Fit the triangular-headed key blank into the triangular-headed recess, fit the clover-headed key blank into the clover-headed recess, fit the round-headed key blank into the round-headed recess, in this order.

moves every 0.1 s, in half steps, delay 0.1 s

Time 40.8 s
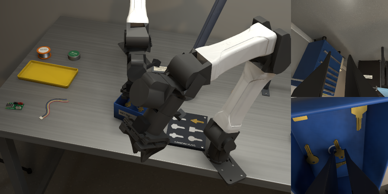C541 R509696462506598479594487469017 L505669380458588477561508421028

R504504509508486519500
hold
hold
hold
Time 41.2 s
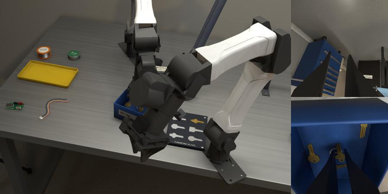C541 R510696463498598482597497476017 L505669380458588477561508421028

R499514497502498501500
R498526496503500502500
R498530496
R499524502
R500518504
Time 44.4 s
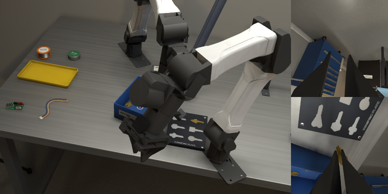C541 R535679438493597478534482408007 L505669380458588477561508421028

R537582478521540508500
R520576491510520506500
R506546501
R503522499
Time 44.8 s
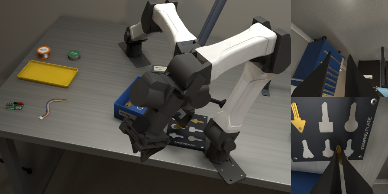C541 R542691433486599496507497400007 L505669380458588477561508421028

hold
hold
R500520504503504502500
R500526504505504503500
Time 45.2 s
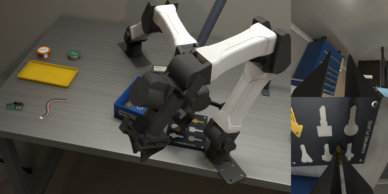C541 R542692432486599495506496400007 L505669380458588477561508421028

R501530503505504503500
R499532502505506503500
R502528501
R502524501503502502509
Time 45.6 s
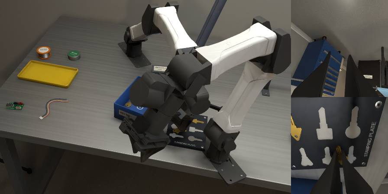C541 R542695432485599497503498400007 L505669380458588477561508421028

R501522503
hold
hold
R499518502
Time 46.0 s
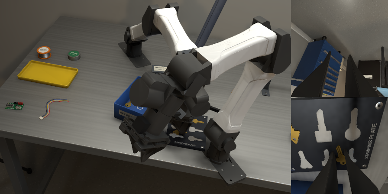C541 R542696432485599498502498400016 L505669380458588477561508421028

R501510503
R502500504
hold
R501504498
hold
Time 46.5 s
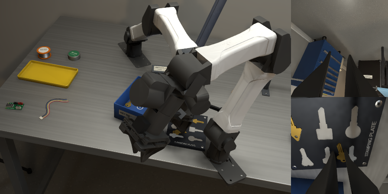C541 R542694433485599498502499400016 L505669380458588477561508421028

hold
R501480503
R493452508499502502500
R474430519496504502500
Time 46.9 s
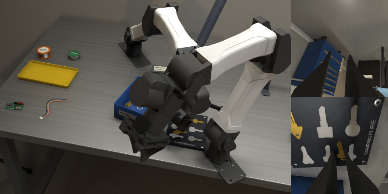C541 R542692433485599498502499400016 L505669380458588477561508421028

R451420538492506505500
R423420554484508507500
R401432564474510508500
R391454572468512511500
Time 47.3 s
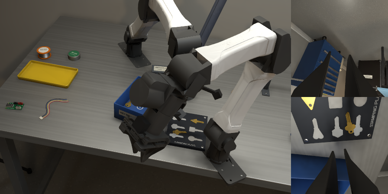C541 R533681440482598494499494400016 L505669380458588477561508421028

R392472578465512512500
R394486583465512512500
R394492583466512510500
R392492582466512510500
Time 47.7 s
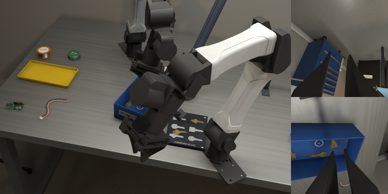C541 R513675454474593474492471405016 L505669380458588477561508421028

R393490580469510509500
R393490580474510508500
R393492580480512506500
R395492581488512504500
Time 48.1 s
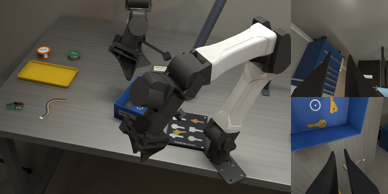C541 R493673468467585459487453413016 L505669380458588477561508421028

R397494582496510502500
R399492579502510501500
R398494581509510501500 L493496500
R398494583514510499500 L505506519501502498500
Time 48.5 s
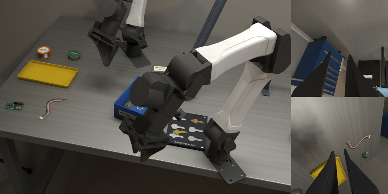C541 R474671482462583459481449416016 L504669380458588477561508421028

R398494583519510500500 L521518543502504492500
R398484576516510500500 L544536574502506485500
R397482574515510502500 L563548594503508479500
R396482575511510502500 L572554604504508474500
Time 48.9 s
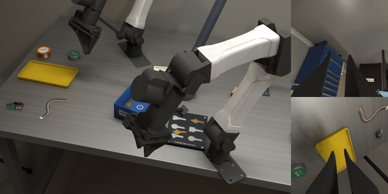C541 R454670498459586471475459412016 L509673389462590479558506419028

R402484574506508501500 L576554607505508473500
R414488565502508501500 L579556606503506472500
R434490547 L579556601503506472500
R458492526 L579558601503506472500
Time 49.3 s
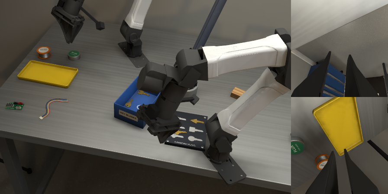C541 R438668511457587478470463412016 L521682408475596484553500415028

R478492510498500503500 L576560595502508473500
L561558569501506479500
L544554543500502484500
R494494499 L524538522
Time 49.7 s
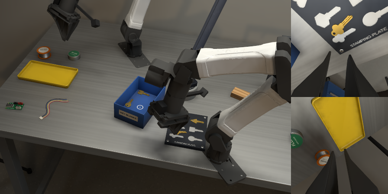C541 R435668513456587478470463412016 L533692424488598487548494412028

hold
hold
hold
L507514511500498496500
L512522519502498492500
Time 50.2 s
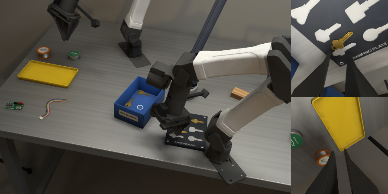C541 R435668513456587478470463412016 L534695426490599487548493412028

L510524518
L505520510
L501516505
L501518505
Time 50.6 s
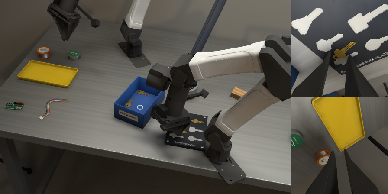C541 R435668513456587478470463412016 L536698428493599488548492413028

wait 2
L501522505
L501524505501500498497
hold
L502522504501498498497
hold
L502524504501500498497
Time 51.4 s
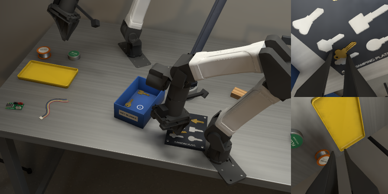C541 R435668513456587478470463412016 L536698428494599488548492413024

hold
L503522502501500498497
hold
L503524502499498497497
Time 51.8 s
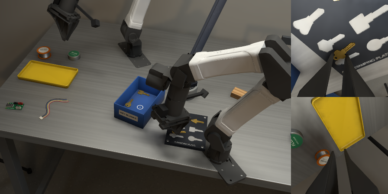C541 R435668513456587478470463412016 L535698428493599488548493413019

hold
hold
hold
L504494498
L503472495498500496500
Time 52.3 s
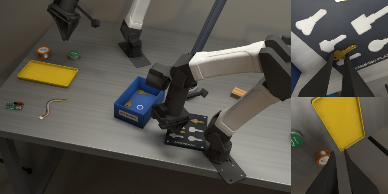C541 R435668513456587478470463412016 L535698429493599489548493413018

L500476484497508482500
L491492476498514473497
L486504480500512477500
L492504490502506489497
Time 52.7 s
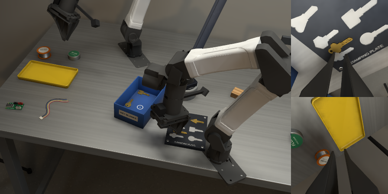C541 R435668513456587478470463412016 L536696426503599486544486411014

hold
L491498504502502501497
L491498504
L491498504503500502497
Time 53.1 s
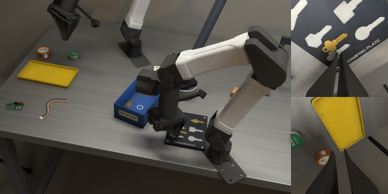C541 R435668513456587478470463412016 L536696424508599486541484410007

hold
hold
R500500500500500500500 L504486500502512497507
L510474503504526493513
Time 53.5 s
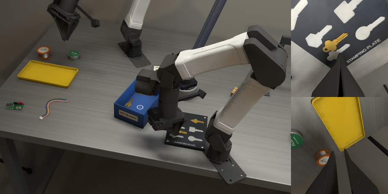C541 R435668513456587478470463412016 L536696424509599486541484410000

L512474507511546490500
L515482514515562486504
L520492514519572484500
L520502514520572482500
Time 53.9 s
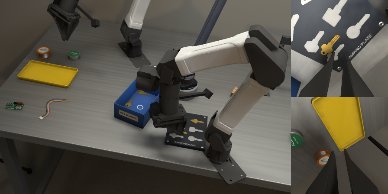C541 R435668513456587478470463412016 L539693424512598488516486402017

L515512514515556486500
L510522511511538490500
L509522505506520494500
hold
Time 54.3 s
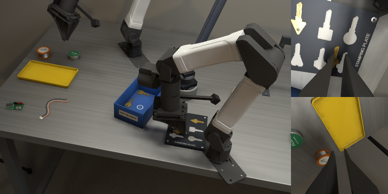C541 R435668513456587478470463412016 L541694427517598491478495402017

hold
hold
L505492503
L505484503502502497500
L506488506505504496500
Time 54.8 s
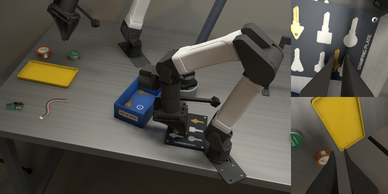C541 R435668513456587478470463412016 L542695426518598491475496403017

L505500510508504498500
L504510509
L503516507
L503516502
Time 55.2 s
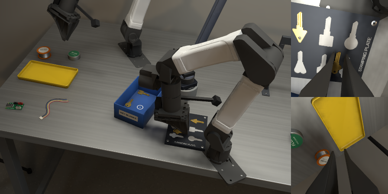C541 R435668513456587478470463412016 L543695427520598493474499403017

L506514501
L505516503
L504516500
L506518501500502496500
hold
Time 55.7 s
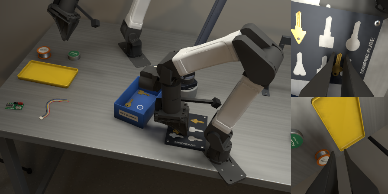C541 R435668513456587478470463412016 L543697427519598494474499403017

hold
L506520501
L506522501500502496497
hold
L505522503502500497497
